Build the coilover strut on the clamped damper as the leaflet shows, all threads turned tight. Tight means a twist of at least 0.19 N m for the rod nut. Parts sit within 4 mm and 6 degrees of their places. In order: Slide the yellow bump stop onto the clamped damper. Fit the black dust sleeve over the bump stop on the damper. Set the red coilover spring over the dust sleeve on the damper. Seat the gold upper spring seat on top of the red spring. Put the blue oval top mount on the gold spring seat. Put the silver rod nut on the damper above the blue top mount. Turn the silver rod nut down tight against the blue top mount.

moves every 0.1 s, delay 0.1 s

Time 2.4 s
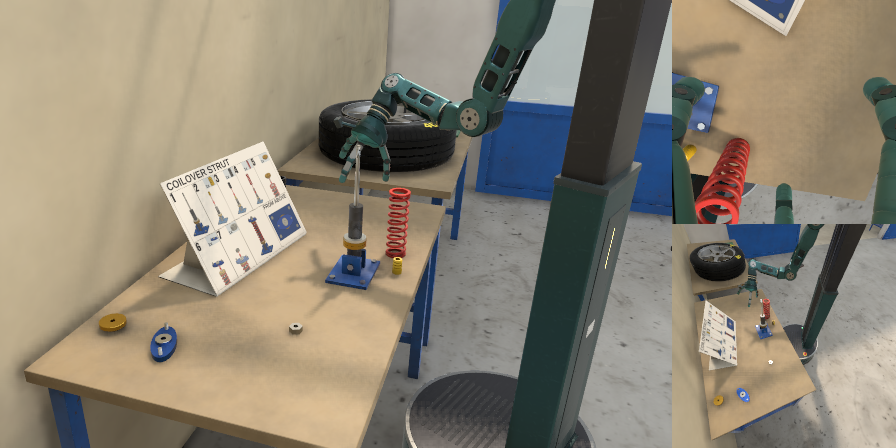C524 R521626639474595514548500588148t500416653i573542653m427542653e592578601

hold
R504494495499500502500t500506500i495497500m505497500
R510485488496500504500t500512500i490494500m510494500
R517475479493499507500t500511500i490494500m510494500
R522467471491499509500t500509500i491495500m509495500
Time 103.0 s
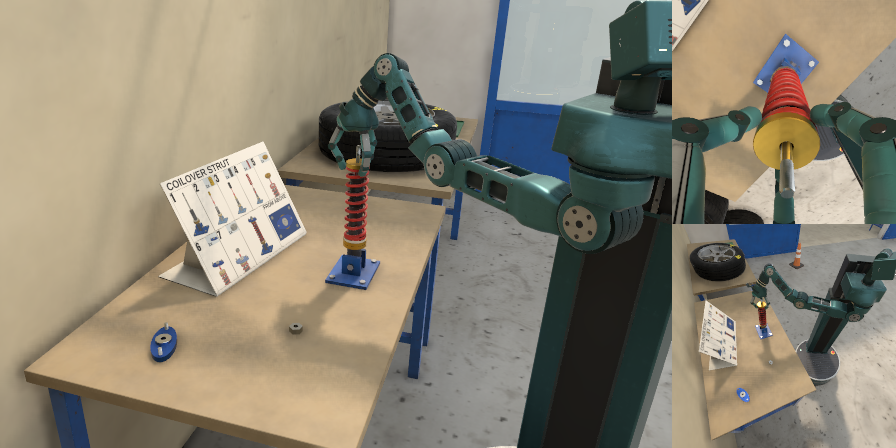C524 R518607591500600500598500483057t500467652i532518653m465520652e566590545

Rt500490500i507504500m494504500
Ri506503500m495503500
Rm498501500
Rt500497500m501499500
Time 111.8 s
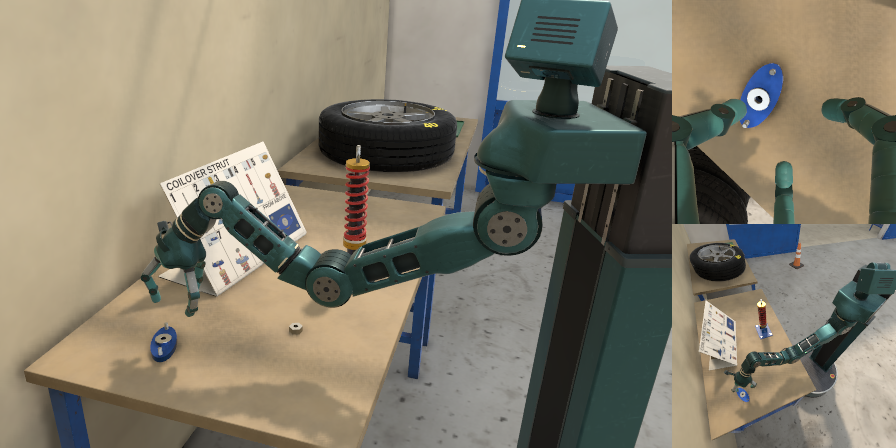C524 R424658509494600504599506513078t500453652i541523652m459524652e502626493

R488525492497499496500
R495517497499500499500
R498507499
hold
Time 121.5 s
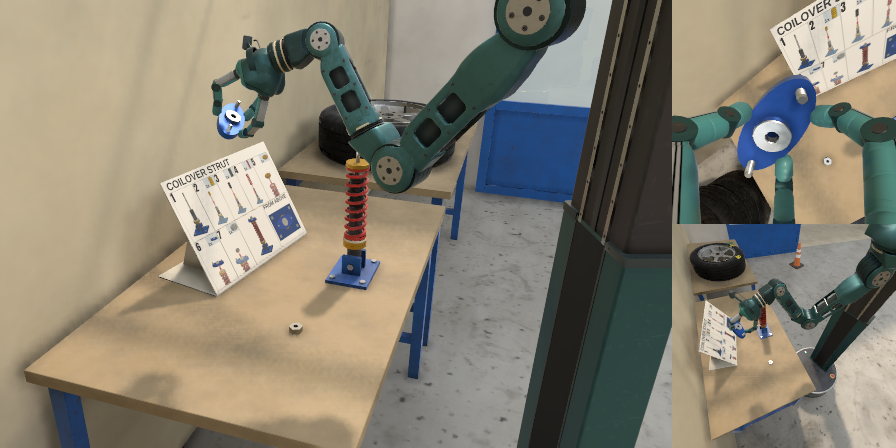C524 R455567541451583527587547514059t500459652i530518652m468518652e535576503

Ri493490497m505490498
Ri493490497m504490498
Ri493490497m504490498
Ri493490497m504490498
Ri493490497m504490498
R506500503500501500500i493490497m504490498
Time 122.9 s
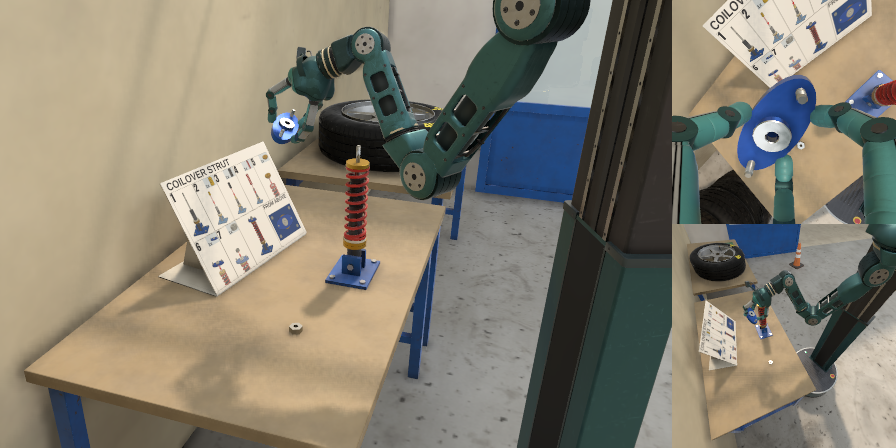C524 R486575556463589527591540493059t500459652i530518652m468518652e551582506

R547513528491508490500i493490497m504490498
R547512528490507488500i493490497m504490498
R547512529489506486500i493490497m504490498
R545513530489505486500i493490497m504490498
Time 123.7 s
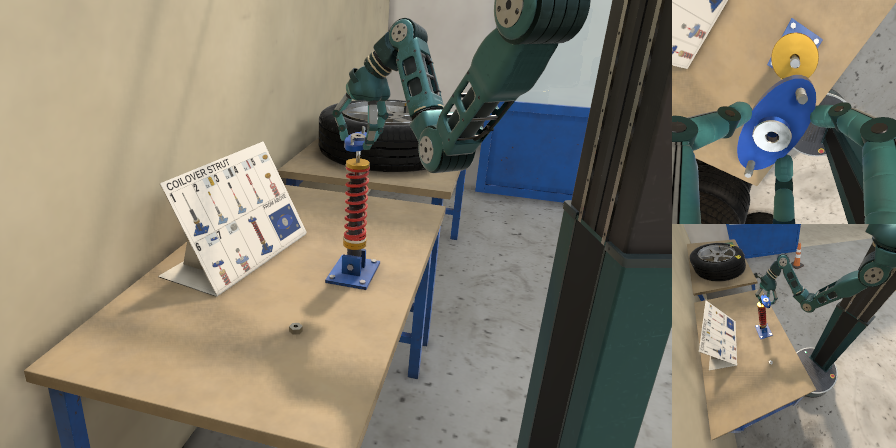C524 R523586577496600502596504472059t500459652i530518652m468518652e559574525

R508502506i493490497m504490498
Ri493490497m504490498
Ri493490497m504490498
R500499499i493490497m504490498
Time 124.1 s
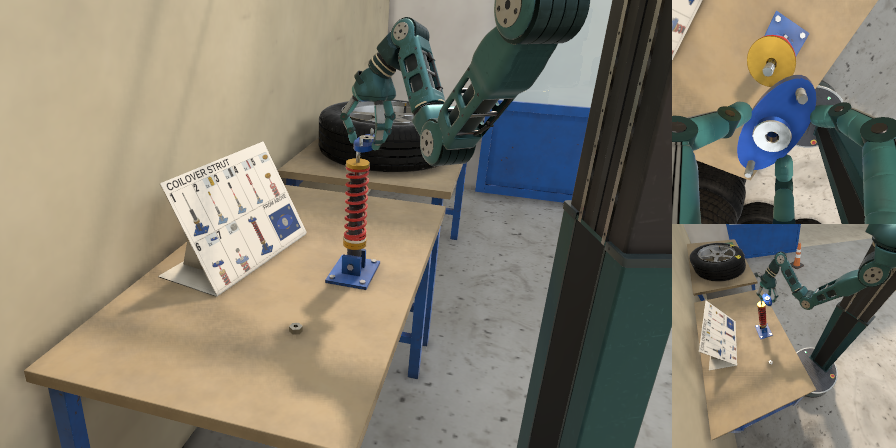C524 R525587578499600500596501471059t500459652i530518652m468518652e559573526

R498500504i493490497m504490498
R494502515500499499500i493490497m504490498
R491503523500498499500i493490497m504490498
R490503527501497499500i493490497m504490498
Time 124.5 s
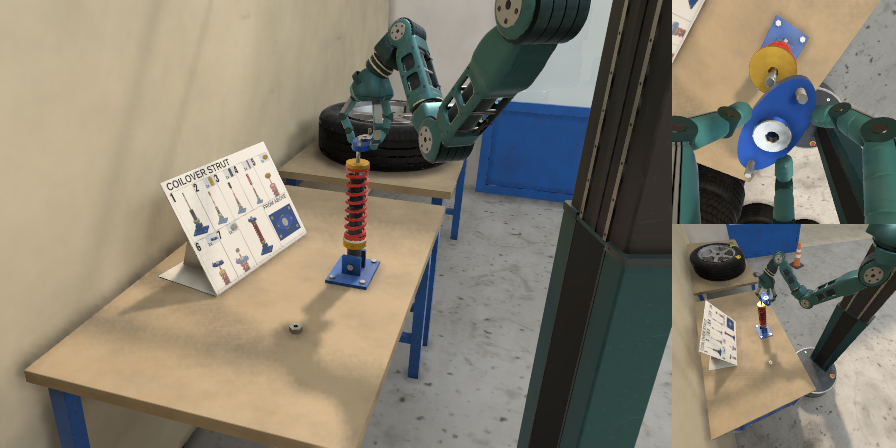C524 R524588583500600500596500473059t500459652i530518652m468518652e558570529

R491503523501498500500i493490497m504490498
R495504513i493490497m504490498
R498506504i493490497m504490498
R500507500i493490497m504490498
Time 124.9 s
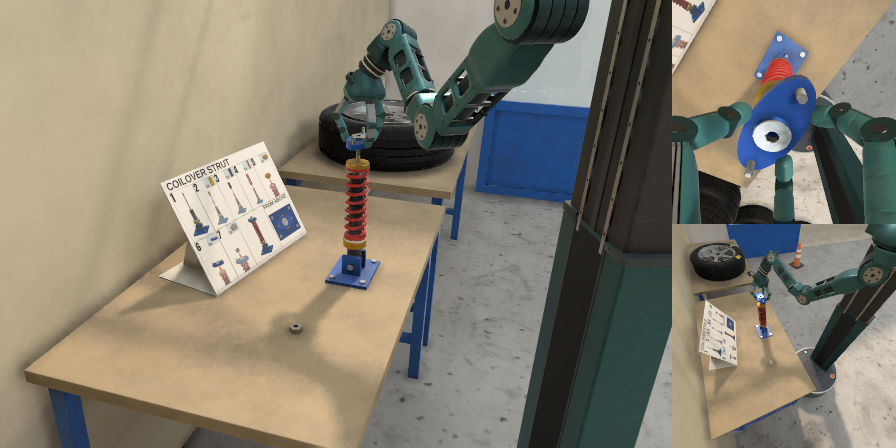C524 R521590590500600500597500474059t500459652i530518652m468518652e557567532

R500506500i493490497m504490498
R500503500i493490497m504490498
Ri493490497m504490498
Ri493490497m504490498
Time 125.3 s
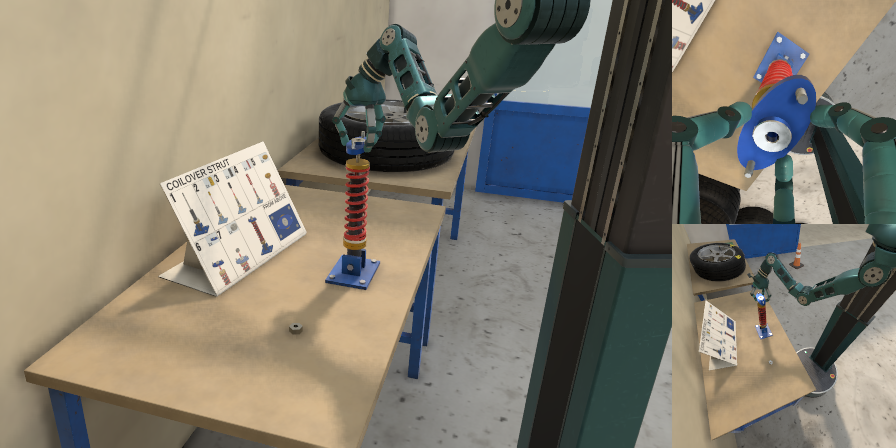C524 R521592590500600500597500474059t500459652i530518652m468518652e557567531

Ri493490497m504490498
R500503499i493490497m504490498
R500511499i493490497m504490498
R500517500i493490497m504490498
R500517500i493490497m504490498
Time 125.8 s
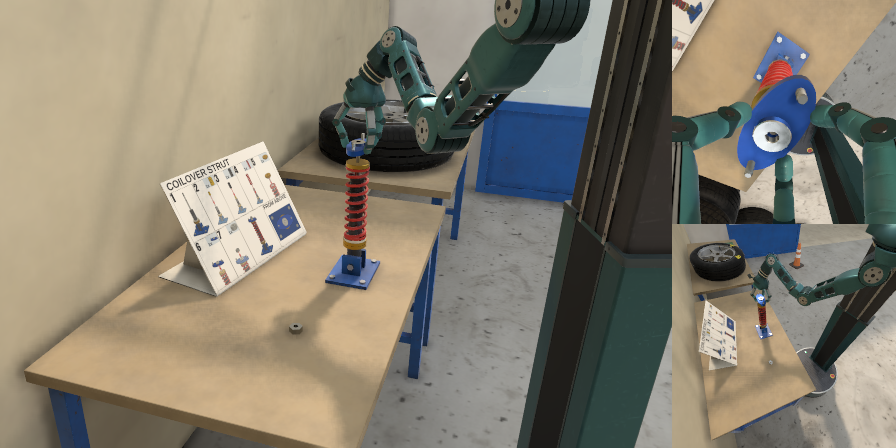C524 R521595590500600500597500474059t500459652i530518652m468518652e558569530

R500514500i493490497m504490498
R500510500i493490497m504490498
R500506500i493490497m504490498
Ri493490497m504490498
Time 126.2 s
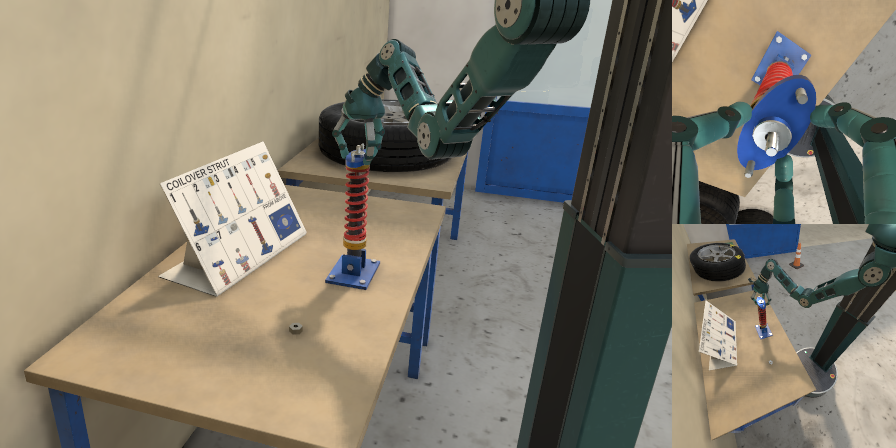C524 R521601590500600500597500474059t500459652i530518652m468518652e558570529

Ri493490497m504490498
Ri493490497m504490498
Ri493490497m504490498
R500500500t500508499i496494499m503495499
Rt500501500i500499500m500499500
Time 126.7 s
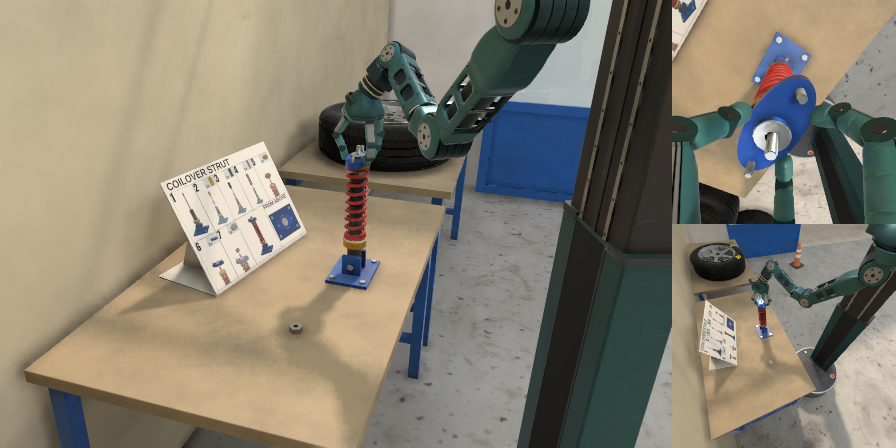C524 R521601590500600500597500474059t500459652i530518652m468518652e558570528

Rt500499500i501500500m499500500
Rt500499500i501501500m498501500
Rt500498500i502501500m498501500
Rt500498500i502501500m497501500
Rt500494500i509505500m492505500
Rt500496500m493504500
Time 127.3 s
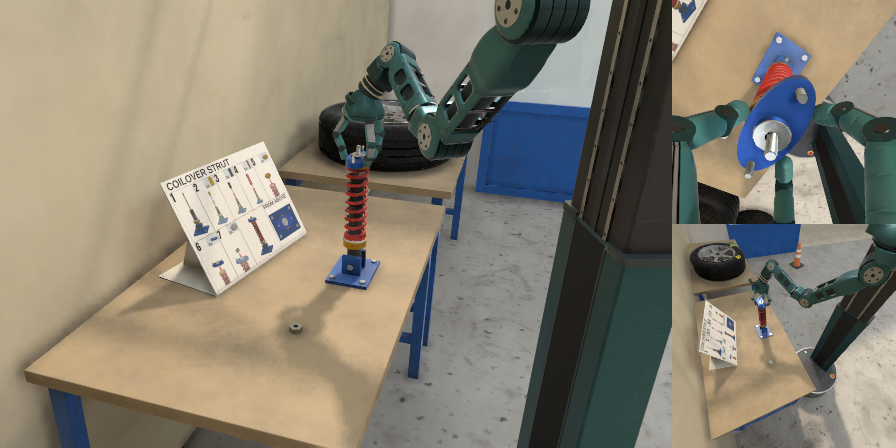C524 R521601590500600500597500474066t500455653i533519652m465520652e558570528

Rt500498500
hold
hold
hold
R500487499
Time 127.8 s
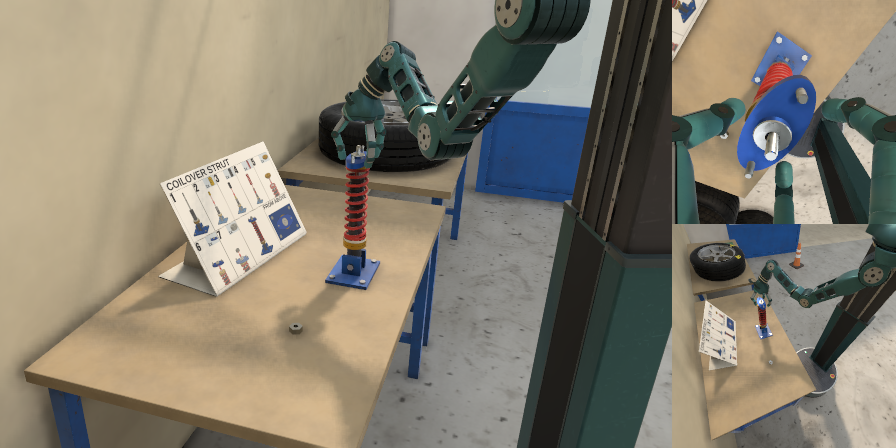C524 R521601590500600500597500474078t500452653i541524652m459524652e558570528

R500473498t500503499i498499500m502499500
R499463494502500501500t500509499i493496500m507496500
R497462486503500503500t500512500i490494500m510494500
R494469473507501507500t500511500i490494500m510494500
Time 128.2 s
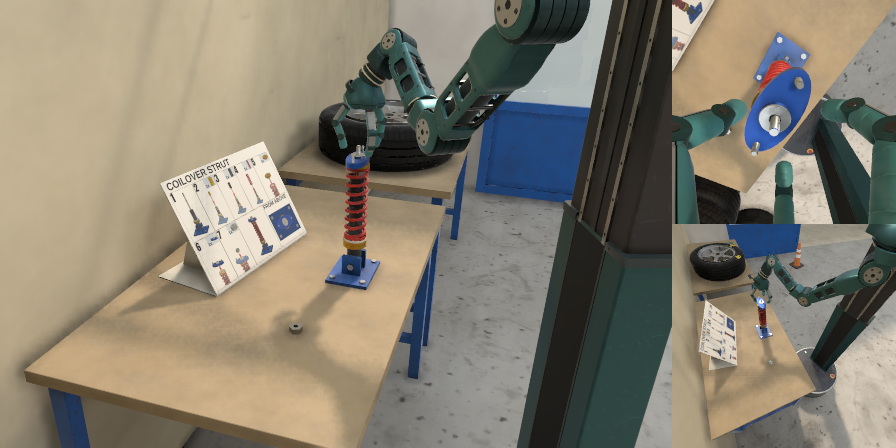C524 R521590589499600502597501474070t500457652i538522652m463522652e557568530

R491481461510501509500t500511500i490494500m510494500
R487500452511501511500t500501500i498499500m501499500
R484517451511501513500t500505499i494497498m506497498
R484530454510502513500t500503500i497498500m503498500
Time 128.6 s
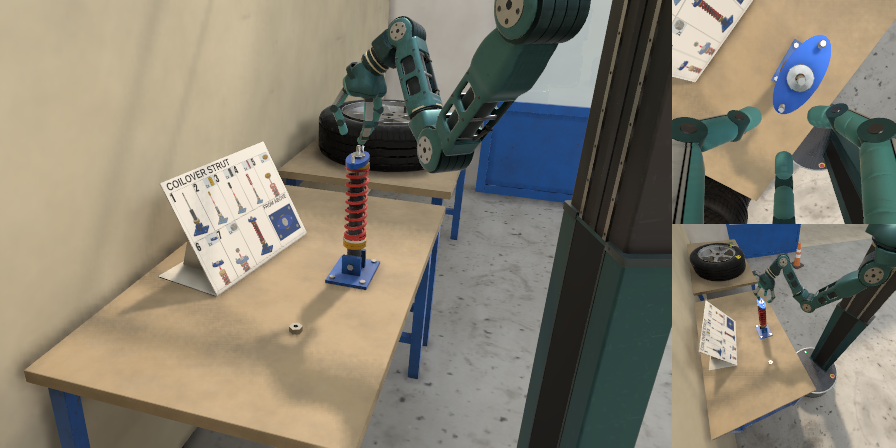C524 R516585573486597517595518475050t500467652i529516652m471517652e560581513

R485537459509502512500
R485541463508501512500t500503501i498499501m502499501
R486543465507501511500t500502499i497498499m503498499
R486544466505501508500t500507498i491495497m509495497
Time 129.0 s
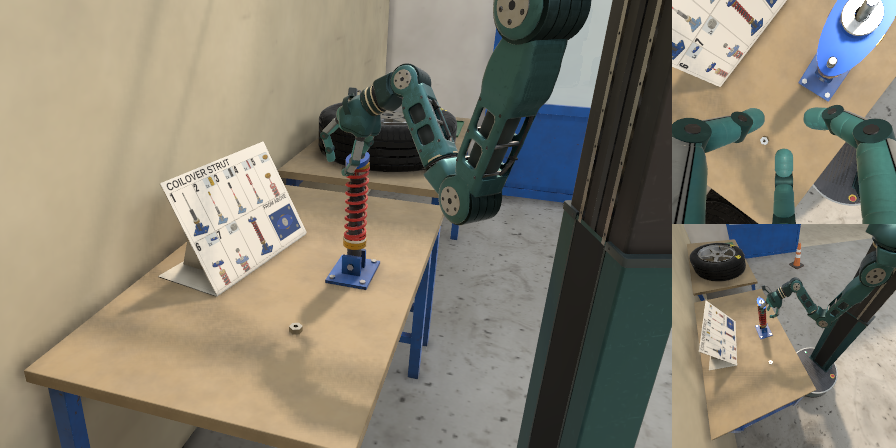C524 R507602556469590532589539476040t500472652i525514652m475514652e570592485

R485545468503501505500t500501500i499499500m501499500
R484546470500501502500t500504499i496498499m504498499
R484546471497501499500t500497502i504502502m496502502
R484546473495500496500t500497501
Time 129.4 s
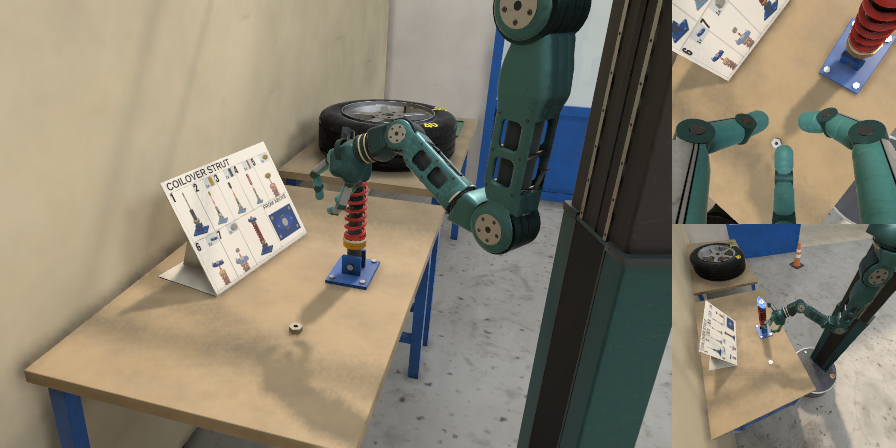C524 R501618544466588533587543476032t500475651i521512651m479512651e578592472

R484547474493500494500
R483547475490501491500
R483547477489501488500
R482548478488500487500
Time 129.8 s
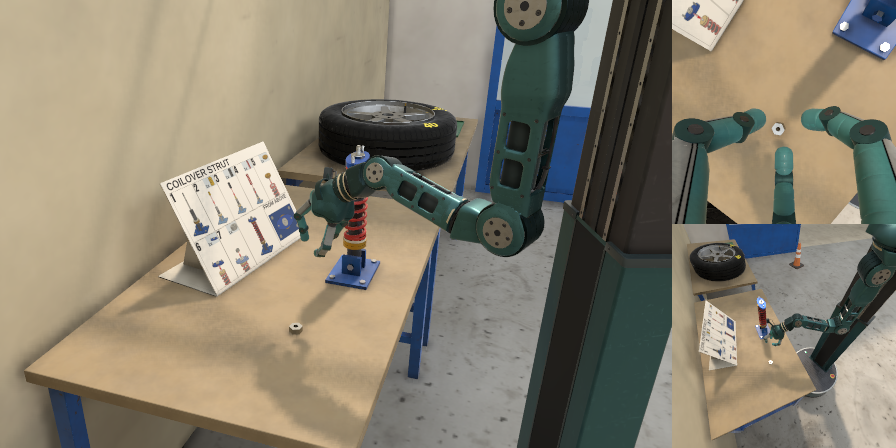C524 R494641533479595521591527470039t500472652i524514652m476514652e575592475

R483549478487500486500
R485548480488501487500
R487545483490501489500
R491537487493500493500
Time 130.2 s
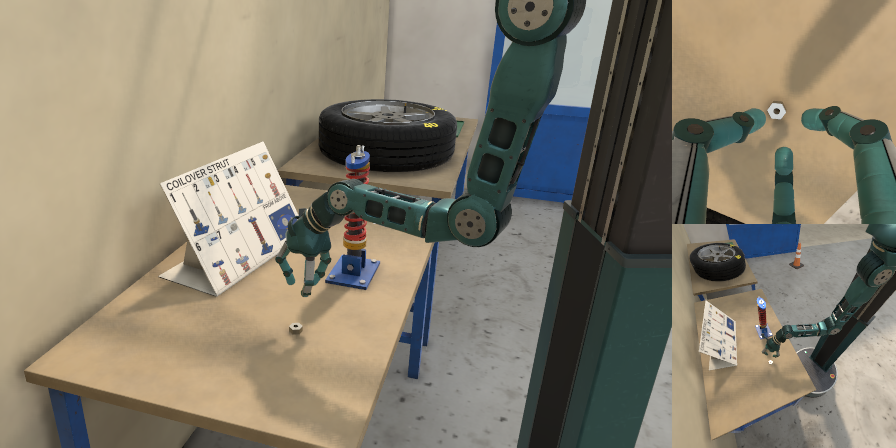C524 R488659525495600506594507466039t500472652i524514652m476514652e562591483

R495527492495500496500
R498515496
hold
hold
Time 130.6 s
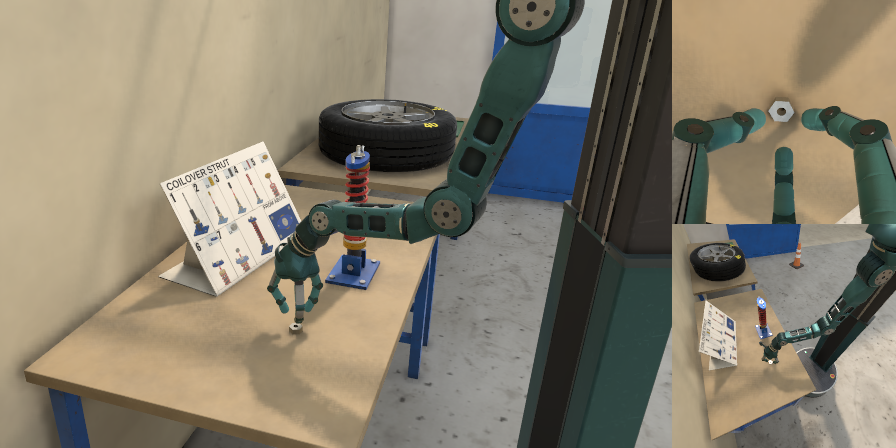C524 R486668522500600500594500466039t500472652i524514652m476514652e557589485

hold
R501490501500498500500
R500482501500495500500
R500482501500493500500
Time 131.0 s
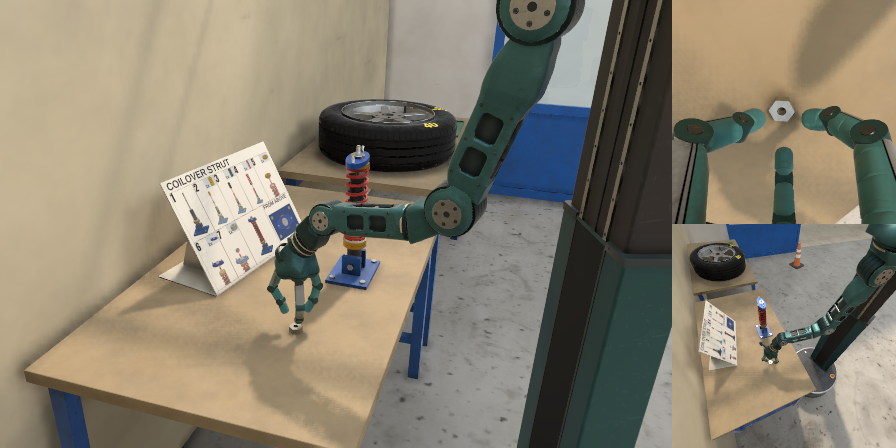C524 R486666522500600500595500468039t500472652i524514652m476514652e558590485

R499489501500491500500
R498500502500492500500
R498510502500494500500
R499519501
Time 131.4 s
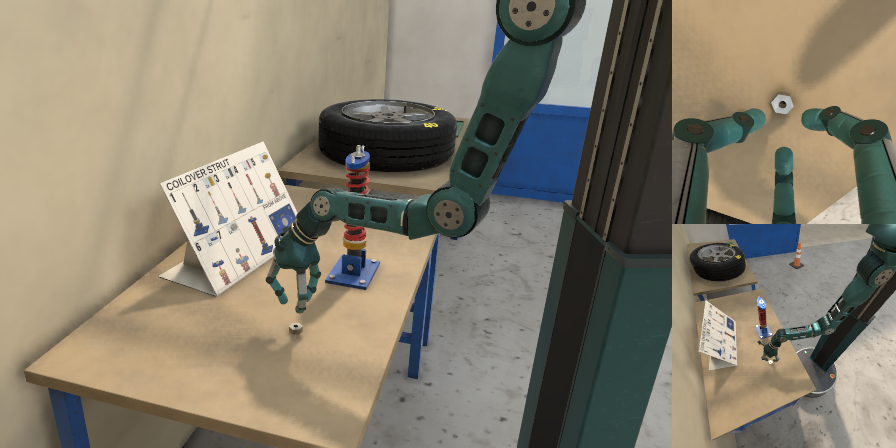C524 R486664523500600500598500479039t500472652i524514652m476514652e558589486

R500523500500498500500
R500525500
R500526500t500503500i498499500m502499500
R500522500t500503499i496498499m504498499
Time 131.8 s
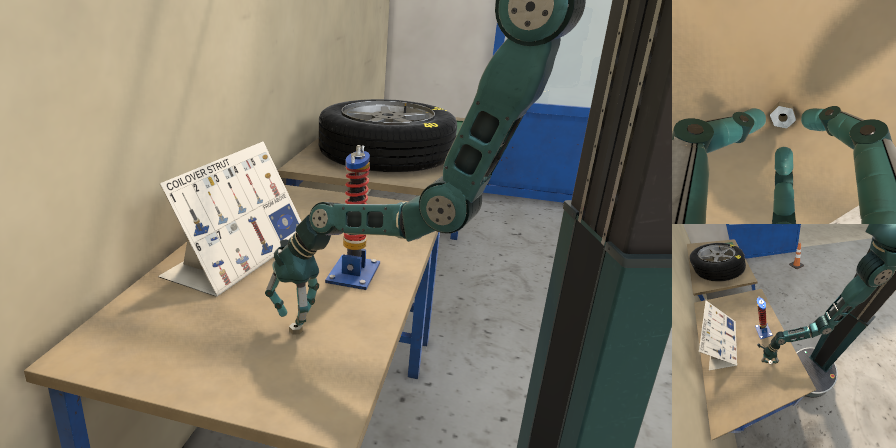C524 R485674523500600500598500481038t500472652i523514652m476514652e554588488

R500516500t500502500i498499500m502499500
R500508500t500502499i497498499m503498499
Rt500500501i501500501m499500501
hold
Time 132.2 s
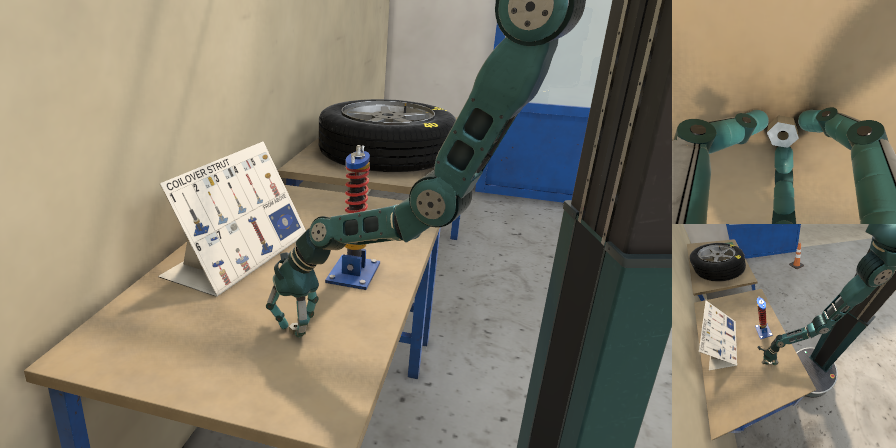C524 R485678523500600500598500481032t500475652i521512652m479512652e552587490

Rt500501501i499499501m501499501
Rt500505500i495497500m504497500
Rt500506500m505497500
Rt500506500i495497500m505497500
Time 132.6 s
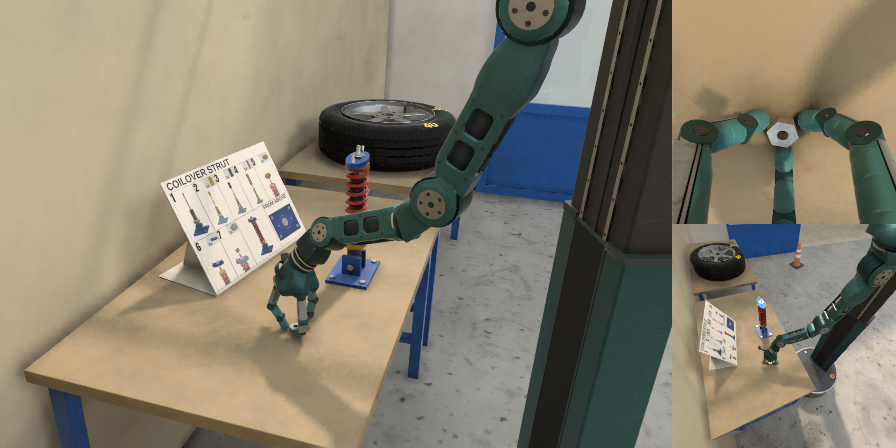C524 R486678523500600500598500481028t500478653i519511653m481511653e552587489

Rt500506500i495497500m505497500
Rt500503498i496498498m504498498
Rt500506497i492495496m508495496
Rt500509495i488493493m512493493
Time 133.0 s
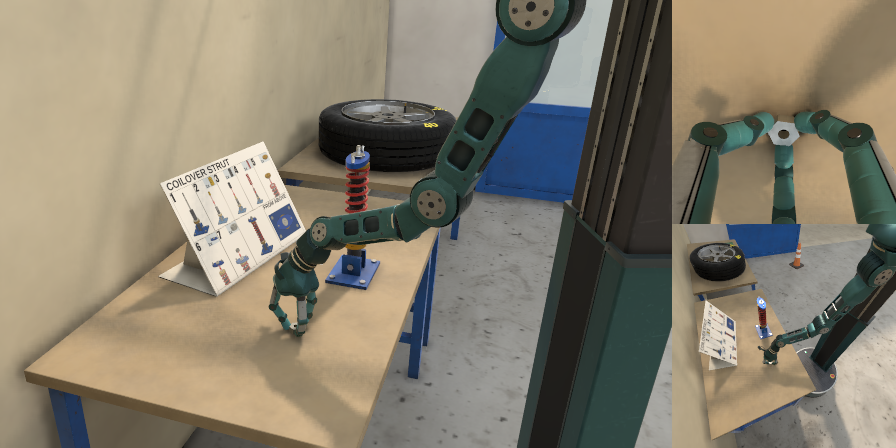C524 R486678523500600500598500481023t500480653i517510653m483510653e552587489

hold
hold
R500487500
R501474502501500500500
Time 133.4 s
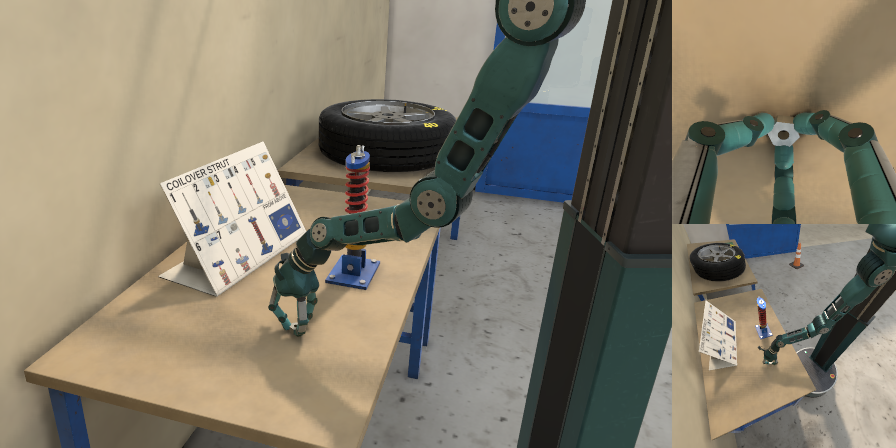C524 R486678523500600500598500481022t500481652i516509652m483510652e553588489

R504461506504500503500
R509454510506500506500
R513450515509499508500
R515451519511499509500
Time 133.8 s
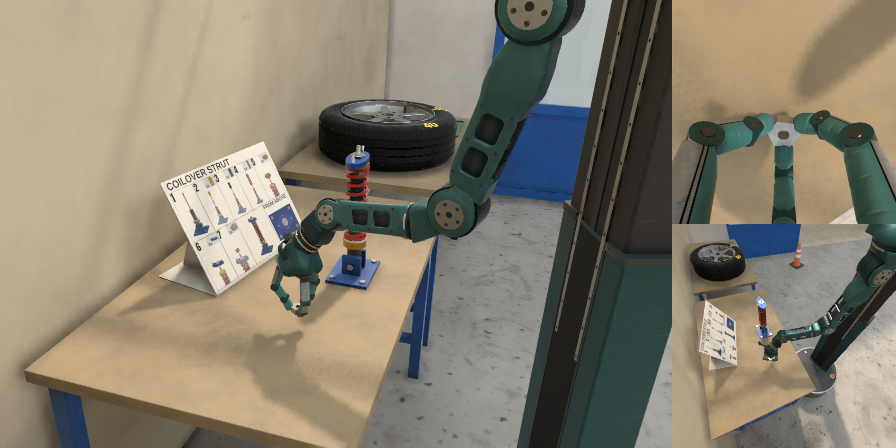C524 R488661526494600506598507481022t500481652i516509652m483510652e564591483

R517453522513499511500
R517455523513499511500
R518455524513499511500
R518455525512499509500
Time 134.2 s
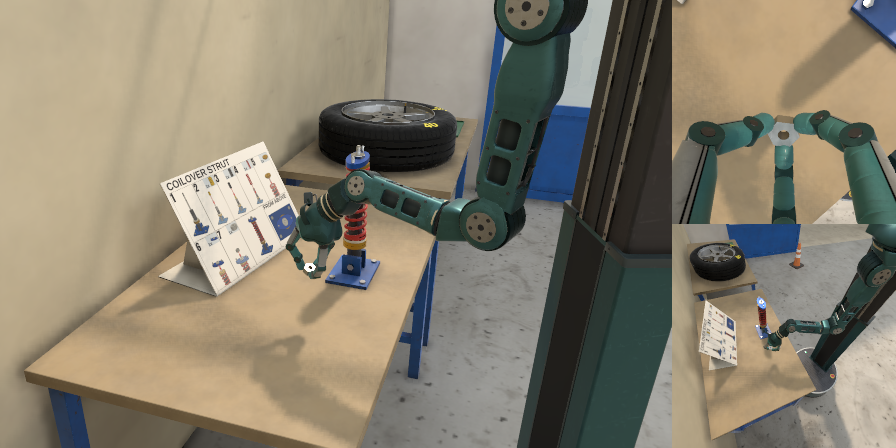C524 R496639536478594526596526487022t500481652i516509652m483510652e575592475

R518455525509499507500
R517455526507499505500
R517455526
R516455526501500499500
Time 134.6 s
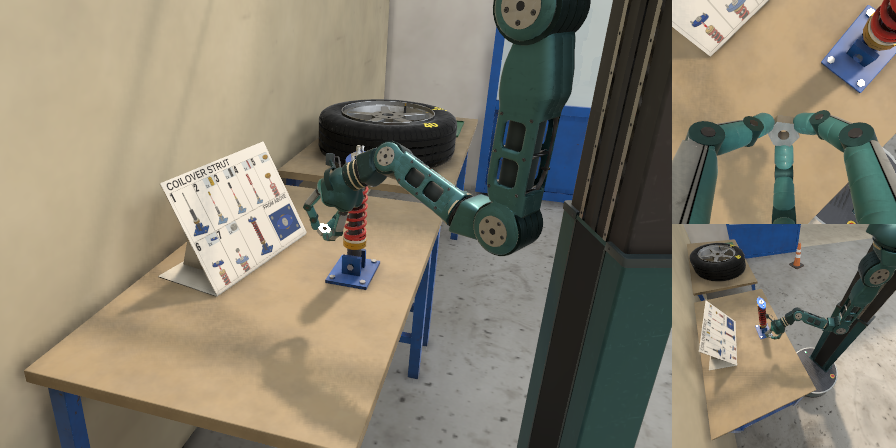C524 R502623545470589535593535491022t500481652i516509652m483510652e577593475

R516454526498500496500
R515455527495500493500
R514456529492500491500
R514458532490500490500
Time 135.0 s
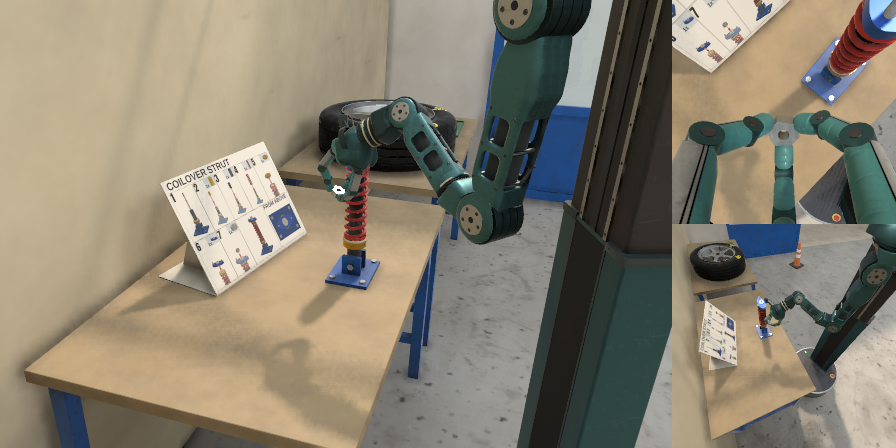C524 R509604555476592531595529490022t500481652i516509652m483510652e568590490

R515463538489501489500
R516468543487501488500
R515476545486500488500
R513483545487500489500
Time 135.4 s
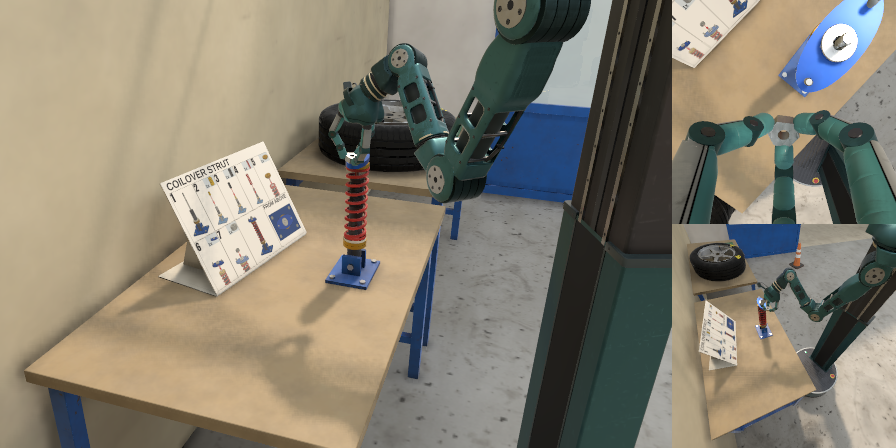C524 R517590571490598515598512486022t500481652i516509652m483510652e559578518

R510491537489500492500
R506496527493500495500
R503499514497500497500
R501499504499500499500
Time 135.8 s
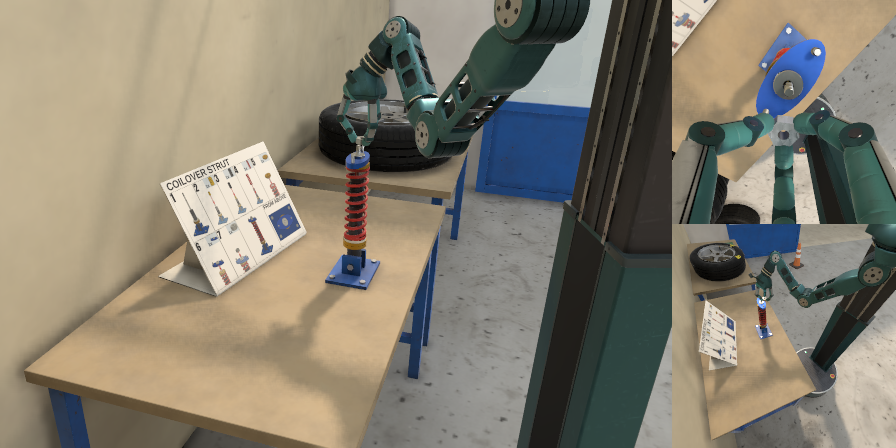C524 R521587584500600500599500486022t500481652i516509652m483510652e557567531

hold
R500500499
R500500500501500500500
hold
